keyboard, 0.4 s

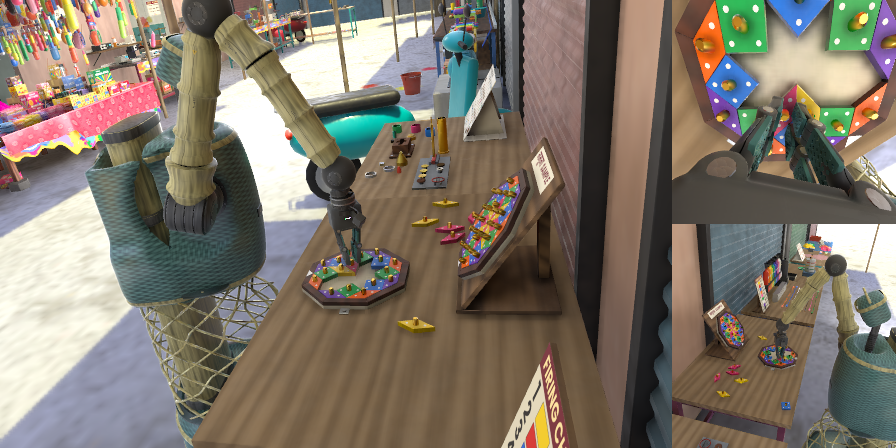R -60 653 1236, -1 100 0, -97 -1 -24, 15. Base. Camera 707, -6 41 91, 99 15 0

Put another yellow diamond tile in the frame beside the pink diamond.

> d33 r19 w36 q7 z11
